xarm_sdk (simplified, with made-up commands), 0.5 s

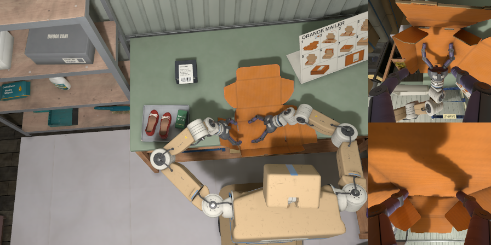R 440 50 797, -4 75 -67, -100 -5 1, 91, tips 0 -48 146, 0 59 147. L 389 139 947, 8 -62 -78, 99 12 0, 80, tips 0 49 146, 0 -48 147. Base. Camera -107 270 2620, 32 7 -94, -5 -99 -9
right.set_servo_cartesian([440.0, 49.5, 797.0, 179.3, 48.3, -87.8])
right.set_gripper_position(610)
right.move_thumb(0.0, -48.3, 146.2)
right.move_index(0.0, 58.8, 146.9)
left.set_servo_cartesian([389.4, 139.0, 946.8, 179.7, 38.6, 96.7])
left.set_gripper_position(541)
left.move_thumb(0.0, 49.0, 146.3)
left.move_index(0.0, -47.9, 146.8)
base.move(0.0, 0.0, 0.0)

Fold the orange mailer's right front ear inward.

right.set_servo_cartesian([438.3, -46.3, 814.9, 179.7, 49.4, -91.2])
right.set_gripper_position(376)
right.move_thumb(0.0, -33.9, 146.2)
right.move_index(0.0, 37.5, 147.0)
left.set_servo_cartesian([428.2, 56.5, 889.8, 179.9, 24.8, 91.0])
left.move_thumb(0.0, 48.7, 146.3)
left.move_index(0.0, -48.3, 146.8)
